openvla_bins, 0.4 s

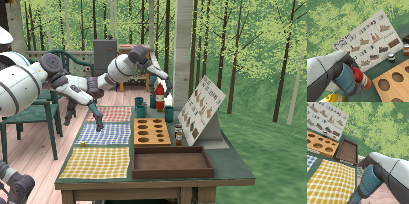R -276 86 1126, -1 95 31, 97 9 -24, 119, tips 21 -14 152, 30 130 154, 6 130 155. L 38 -44 1595, 2 95 32, -100 4 -5, 41, tips 22 -25 153, 30 -88 155, 6 -85 154. Base. Camera 633, 1 -95 -31

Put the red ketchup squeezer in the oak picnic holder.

128 128 128 128 128 128 255 128 128 128 128 128 128 128 128 128 117 154 92 128 129 126 56 128 130 128 127 127 128 128 128 128 128 128 128
